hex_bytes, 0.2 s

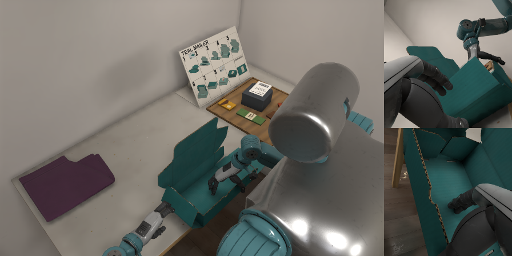R 138 967 706, 21 97 -10, -97 22 10, 96, tips 16 -8 122, 21 106 124, 4 107 125. L -83 903 546, 39 69 61, -37 72 -58, 52, tips 15 -13 124, 21 -80 125, 4 -80 125. Base. Camera 1818, 0 67 74, 100 0 0

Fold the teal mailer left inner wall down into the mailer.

80080080080080080001080080080080080080080080080088D70690C8527F67F8764800800800800800800800800800800800800
